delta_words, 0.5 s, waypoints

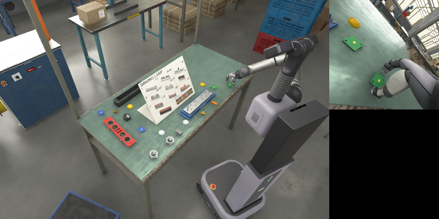R 521 1082 1285, 0 100 0, -41 0 91, 53, tips 13 7 105, 20 72 105, 5 72 105, -8 34 56. Base. Camera 1915, 1 74 68, 100 -1 0

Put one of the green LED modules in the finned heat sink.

R right 6 down 13 away 8 open 1t500500500i500500500m500501500r500500500
